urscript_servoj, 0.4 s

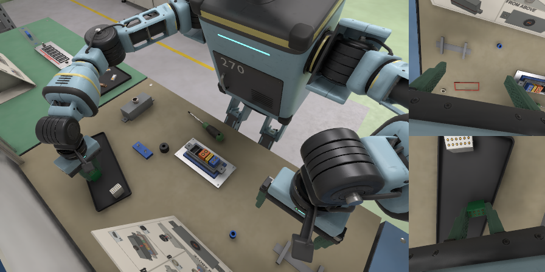R joints 105 24 -95 60 88 -80 -62, 628 -205 888, 1 -1 -100, 99 15 1, 31. L joints 130 62 -98 110 101 -96 48, 451 327 1067, 0 0 -100, 0 -100 0, 110. Torso joints 448. Base. Camera 656 293 1504, -47 -41 -78, -65 76 -1
servoj([1.8397, 0.4151, -1.6610, 1.0450, 1.5412, -1.4031, -1.0812]) # right
rq_move(184) # right
servoj([2.2752, 1.0854, -1.7031, 1.9174, 1.7679, -1.6670, 0.8326]) # left
rq_move(0) # left
set_torso([0.448])
set_base([0.000, 0.000, 0.0000])

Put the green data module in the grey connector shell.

servoj([1.8940, 0.4350, -1.6443, 1.0928, 1.5623, -1.4624, -1.0584]) # right
rq_move(255) # right
servoj([2.2725, 1.0856, -1.7046, 1.9173, 1.7667, -1.6650, 0.8320]) # left
set_base([0.000, 0.000, 0.0001])
